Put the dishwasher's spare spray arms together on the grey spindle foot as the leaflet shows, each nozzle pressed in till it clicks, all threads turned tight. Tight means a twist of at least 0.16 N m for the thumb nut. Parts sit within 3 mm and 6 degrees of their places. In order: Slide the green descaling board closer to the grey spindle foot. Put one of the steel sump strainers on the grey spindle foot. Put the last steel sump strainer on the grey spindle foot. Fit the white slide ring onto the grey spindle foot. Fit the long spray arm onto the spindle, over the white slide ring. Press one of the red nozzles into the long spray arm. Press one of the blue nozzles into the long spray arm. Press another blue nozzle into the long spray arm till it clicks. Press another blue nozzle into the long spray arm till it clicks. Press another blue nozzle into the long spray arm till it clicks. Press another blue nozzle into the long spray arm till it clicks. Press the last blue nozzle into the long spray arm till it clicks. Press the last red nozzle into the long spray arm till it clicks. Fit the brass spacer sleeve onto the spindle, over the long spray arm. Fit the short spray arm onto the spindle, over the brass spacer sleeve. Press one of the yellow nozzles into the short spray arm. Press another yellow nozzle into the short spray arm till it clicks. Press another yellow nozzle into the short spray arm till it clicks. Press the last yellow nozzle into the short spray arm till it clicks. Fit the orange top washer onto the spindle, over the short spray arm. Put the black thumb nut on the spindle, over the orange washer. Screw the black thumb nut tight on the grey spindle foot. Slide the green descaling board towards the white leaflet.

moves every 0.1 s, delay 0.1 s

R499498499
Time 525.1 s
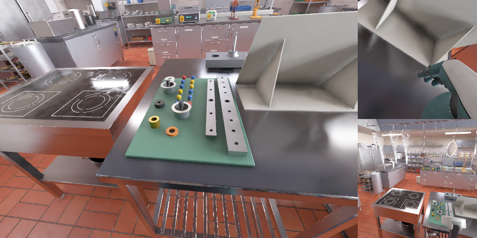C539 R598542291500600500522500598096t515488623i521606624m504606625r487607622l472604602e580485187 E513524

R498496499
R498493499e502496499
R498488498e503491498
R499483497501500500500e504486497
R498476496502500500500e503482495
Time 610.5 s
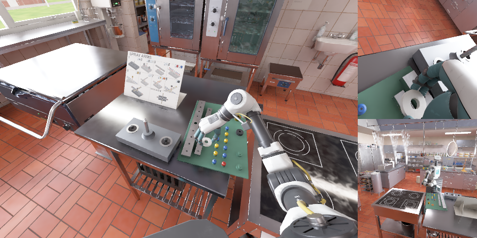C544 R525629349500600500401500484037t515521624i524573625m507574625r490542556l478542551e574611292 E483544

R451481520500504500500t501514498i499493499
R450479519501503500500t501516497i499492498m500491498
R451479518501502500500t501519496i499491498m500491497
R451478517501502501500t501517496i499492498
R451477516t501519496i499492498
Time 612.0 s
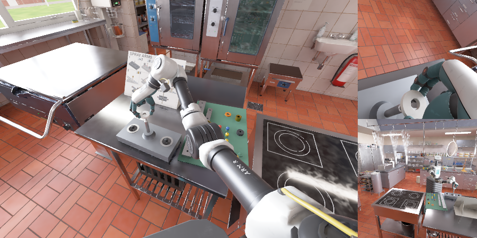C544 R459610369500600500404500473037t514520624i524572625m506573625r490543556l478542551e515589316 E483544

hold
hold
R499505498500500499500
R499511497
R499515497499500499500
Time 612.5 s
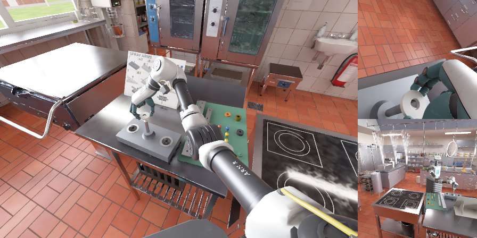C544 R459611369500600500404500473037t515520624i524572625m506573625r490543556l478542551e515590315 E483544

R500513498
R500513499
R500515499
R499522498
R499528498
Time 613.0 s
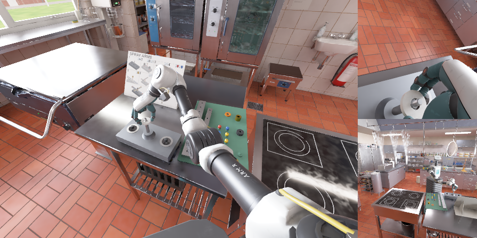C544 R459619369501600499404500473037t515520624i524572625m506573625r490543556l478542551e516593314 E483544

R499531498
R500529498
R500522499
R500514499
R499506499
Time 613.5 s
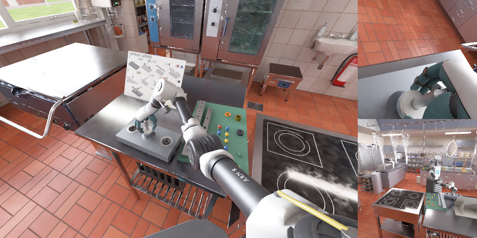C544 R459634368501600499404501473037t515520624i524572625m506573625r490543556l478542551e516597312 E483544

Rt500516497i499493499
Rt500518496i499492498m500492498
Rt501521495i499491498
Rt501522495m500491498
Rt501511498i499496499m500495499
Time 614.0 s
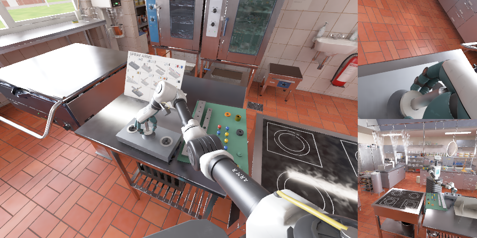C544 R458635369500600499404500473037t514520624i524571625m506572624r490543556l478542551e516598312 E483544

Rt501500500i500501500m499500500
R500500498t500498500i500503500m500502500
Rt500496500i500504500m500504500
Rt500493500i500510500m500510501r500499502l500499501
Rt500493500i500508500m500512502r500500504l501497503
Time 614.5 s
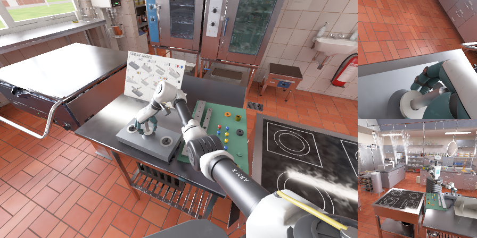C544 R459636369500600499404500473043t515516624i524575625m506574623r490543556l478542551e516598311 E483544

R499493498t500496500m500507501r500499505l500499504
R499484499m500501501r500499503l500499503
R499473499r500497504l501499506
R500463499r500498504
R500457498
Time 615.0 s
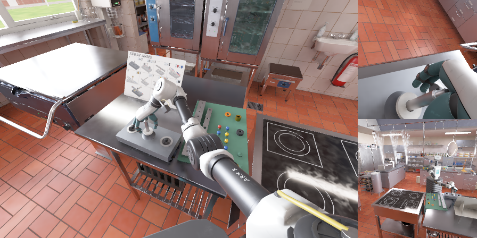C544 R459629369501600499404500473056t515511624i524582625m506583625r490540562l479539557e516596312 E483544

R499455499r500500502
R499460498r500500502
R499468498
R500480498
R499490499
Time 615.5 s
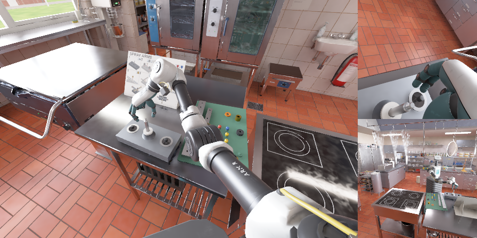C544 R459610369501600499404501473056t515511624i524582625m506583625r490540566l479539559e515589316 E483544

hold
hold
hold
R509491502500503500500t501504500i500498500m500498500
R520486507500505500500t501511499i500495500m500495499r500501498l500501499
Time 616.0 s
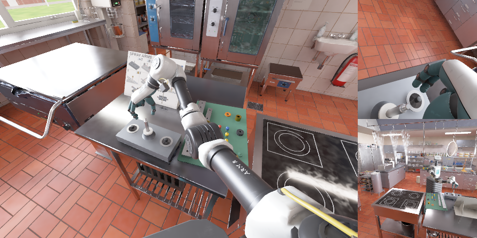C544 R459609369501600499404500473056t515511624i524582625m506582625r490540566l479539559e515589316 E483544

R534492513501509500500t501505500i500497500m500498499r500500499l500501500
R542506517501511500500t500499500i500500501m500499500r499500500l500500501
R547516518500513500500i500501500r500500501
R547519518500513500500i500501500
R545521518500512500500
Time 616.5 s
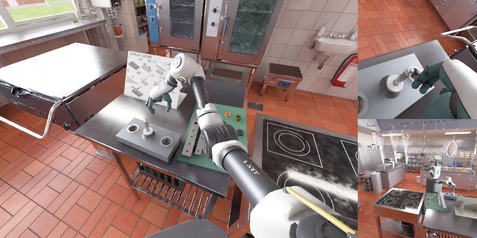C544 R478610377500600499400500491050t515515624i524579625m506580625r490540566l479539560e527592317 E483544

R543523517500512500500
R543525517500512500500
R543526517501512500500
R543527516501511500500
R542528516501511499500
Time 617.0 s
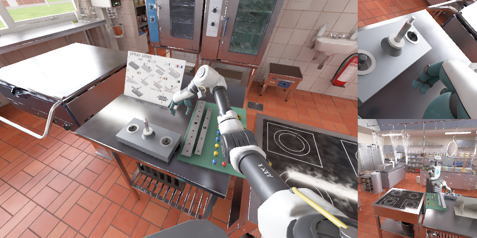C544 R503625387500600499401500514050t515514624i524580625m506580625r490540566l479539560e545596315 E483544

R539530515501511500500
R536531514501510500500
R527529510501507500500
R516523506501504499500
R507514502500502499500
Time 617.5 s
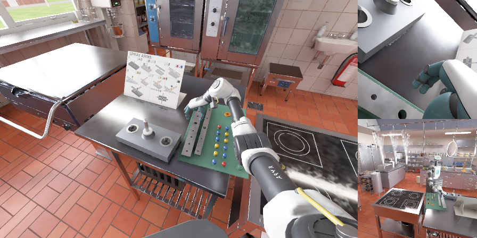C544 R518639394499600500404499528050t515514624i524580625m506580625r490540566l479539560e552597314 E483544

hold
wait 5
R499498498
hold
hold
R500505497
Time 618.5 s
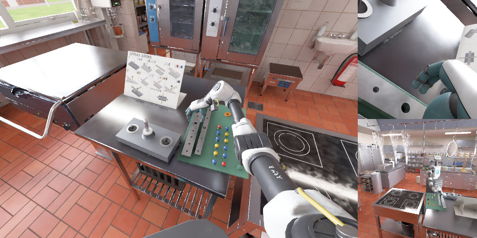C544 R520642394500600500404500529050t515514624i524580625m506580625r490540566l479539560e553597314 E483544

R500513497501500501500
R499518497
R499515498t500505500i500495500m500495500
R499509498
Rt500505500i500495500m500495500
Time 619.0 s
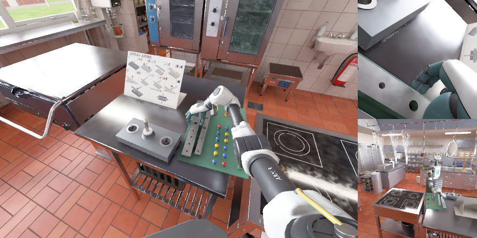C544 R520649394499600500404499529046t515516624i524577625m506577625r490540566l479539560e552598313 E483544

R499499499t500499500i500495500m500495500
Ri500495500m500495500
Ri500498500m501500500
R500498498t501514498i499496499m500496498r500500499l500500499
Rt502528494i499491498m500491497r500500497l500500497
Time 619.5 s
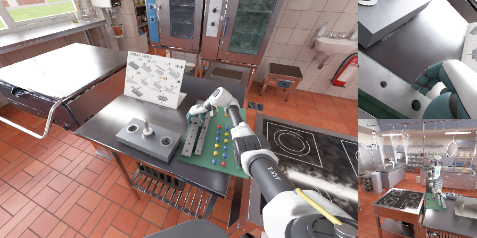C544 R519650394499600501404499529042t515515624i524572626m506572625r490540566l479539560e552598313 E483544

Rt503536489i498485496m499485494l501500497
Rt503533490m499484495r500500497
R499496499t503534489i498482495m499482494r500500497l501501497
R499487499
R499476499r500500497
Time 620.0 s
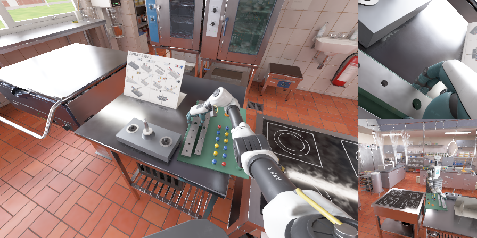C544 R520650394499600500404499529038t515519624i523572625m506572625r490540562l479539556e552598313 E483544

R499459499m500483494r500500497l500500498
R499446498
R499439498r500501497l500500498
R499438498
R499439498
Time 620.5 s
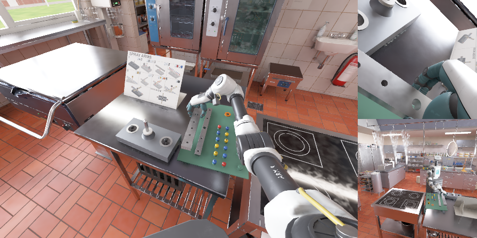C544 R520630394499600501404499529038t515519624i523572625m506572625r491540558l479540553e554595314 E483544

R499439499r499501499l500501499
R499440499
R499441499
R499451498r500501499l500501499
R499463498
